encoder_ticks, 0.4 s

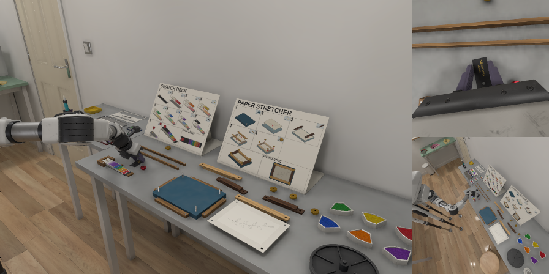R joints 47 97 -113 115 -123 41 54, 775 119 16, 48 30 -82, 52 -85 -1, 33. Torso joints 633. Base. Camera 428 -1149 680, 44 80 -41, 87 -50 -3
2580,3157,764,3357,650,2513,2668,33,633,0,0,2048

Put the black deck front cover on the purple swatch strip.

2586,3183,816,3401,658,2590,2752,0,633,0,0,2048
